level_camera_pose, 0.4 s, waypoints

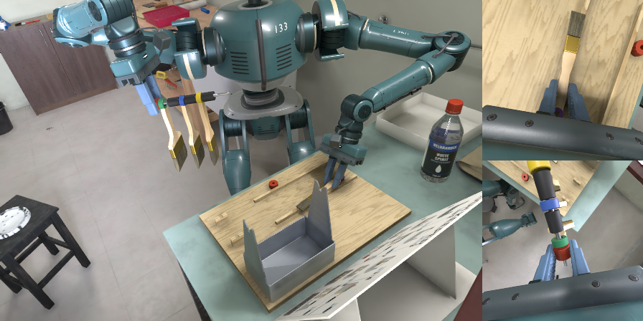R -228 319 644, 13 99 -5, -17 -2 -98, 23. L 171 626 685, -32 91 -27, -64 0 77, 18. Base. Camera 1433, -8 61 79, 99 13 0
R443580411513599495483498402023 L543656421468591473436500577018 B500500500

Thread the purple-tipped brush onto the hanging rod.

R443579411513599495483498402000 L542650421468591475432496574000
